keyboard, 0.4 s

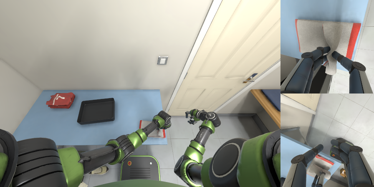R 413 838 338, -5 99 13, 50 14 -86, 19, tips 0 -19 145, 12 17 146, -12 17 147. L 160 918 288, -33 94 3, 94 33 -8, 1, tips 0 19 143, 12 1 145, -12 2 145. Base. Head 0 54. Camera 1820, 0 81 59, 100 0 0

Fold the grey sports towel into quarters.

R> x1 L> d3 f11 s1 j1 x1
